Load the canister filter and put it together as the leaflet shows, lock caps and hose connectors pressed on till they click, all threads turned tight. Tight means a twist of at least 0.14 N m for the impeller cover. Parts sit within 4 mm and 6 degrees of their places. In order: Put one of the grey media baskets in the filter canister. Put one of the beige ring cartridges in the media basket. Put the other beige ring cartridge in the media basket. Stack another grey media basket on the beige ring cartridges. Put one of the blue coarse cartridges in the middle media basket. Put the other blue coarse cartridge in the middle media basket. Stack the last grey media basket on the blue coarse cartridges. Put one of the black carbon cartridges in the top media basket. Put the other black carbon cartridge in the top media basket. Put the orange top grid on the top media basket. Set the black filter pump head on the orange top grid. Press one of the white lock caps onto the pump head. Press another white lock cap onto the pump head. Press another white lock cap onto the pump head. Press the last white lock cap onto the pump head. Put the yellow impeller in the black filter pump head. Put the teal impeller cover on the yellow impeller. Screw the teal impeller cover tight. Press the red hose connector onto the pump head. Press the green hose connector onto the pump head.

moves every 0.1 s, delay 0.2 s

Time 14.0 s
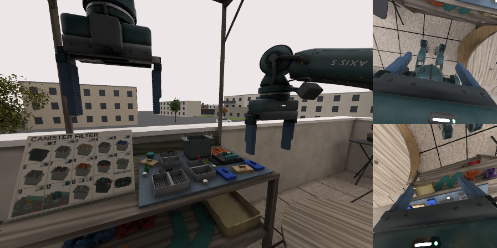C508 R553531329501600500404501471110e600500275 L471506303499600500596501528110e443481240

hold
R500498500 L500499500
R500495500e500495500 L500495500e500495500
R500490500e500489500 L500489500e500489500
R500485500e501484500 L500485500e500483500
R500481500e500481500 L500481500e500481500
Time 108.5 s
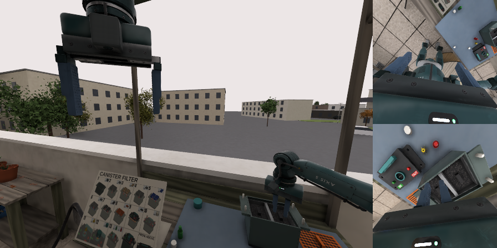C508 R594606355501600501434500575022e618559288 L471505303499600500596501528110e443481240

R523525457500532500500
R522530459500531500500e510484459
R521530459499530500500e507488461
R521530460500529500500
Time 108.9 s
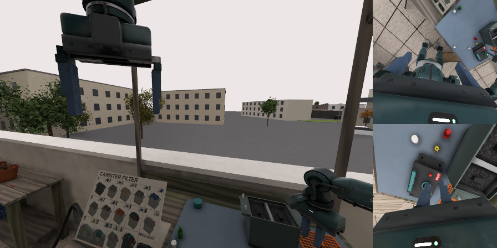C508 R604614335501600501479500598022e627551267 L471505303499600500596501528110e443481240

R520529462500528500500
R517524468500523500500
R512517477500517500500
R506509488500509500500
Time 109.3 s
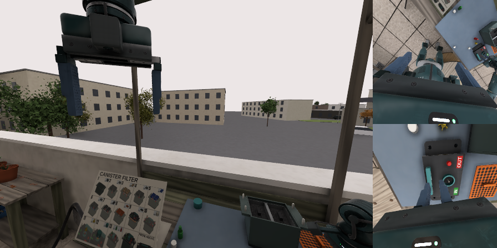C508 R613627318501600500523499597022e629545251 L471506303499600500596501528110e443481240

hold
hold
hold
hold
R501510500500500500508
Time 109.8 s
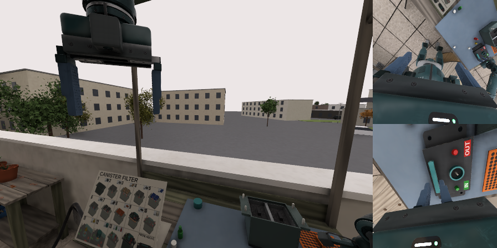C508 R615630313501600501534499594022e629543247 L471506303499600500596501528110e443481240

R501520500
R500523500
R500522500
R500518500
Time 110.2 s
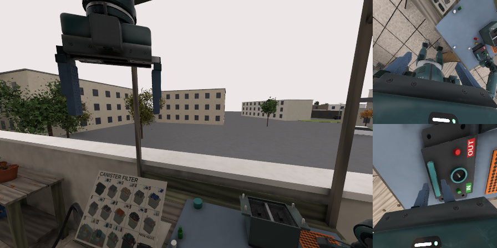C508 R615635313501600501534499594030e629544249 L471506303499600500596501528110e443481240

R500513500
hold
R500502500
R500500500
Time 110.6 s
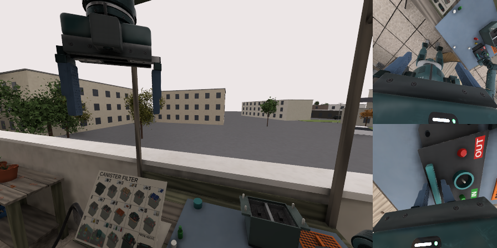C508 R615643313501600501534499594030e629545253 L471506303499600500596501528110e443481240

hold
R500500500500500500470
hold
hold
hold
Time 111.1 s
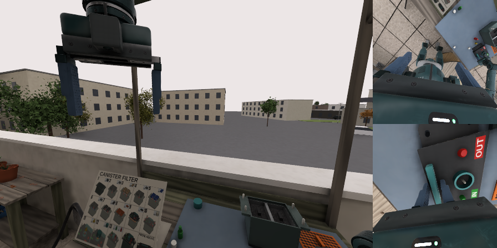C508 R615643313501600501534499594023e629545253 L471506303499600500596501528110e443481240

hold
hold
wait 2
R500482500e500500491
R500463500
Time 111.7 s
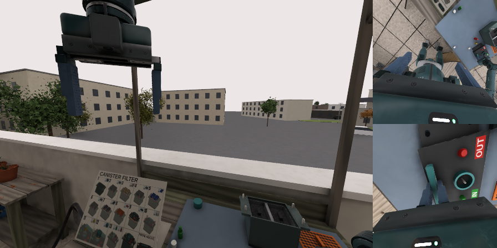C508 R615643313501600501534499594014e629545253 L471506303499600500596501528110e443481240

R500449501
R500440501
R500438501
R500444499e498497484
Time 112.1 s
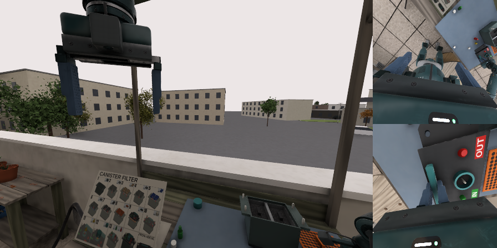C508 R615626313501600500534500594014e629543247 L471505303499600500596501528110e443481240

R502469494
R503500488
R504528484
R505546482
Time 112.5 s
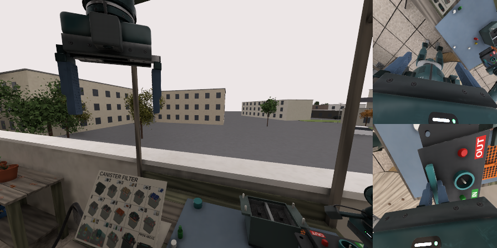C508 R616608311501600500534500594014e628541239 L471505303499600500596501528110e443482240

R504553483e501502500
R503550484e501505506
R502539489e501504509
R502527493e501504509
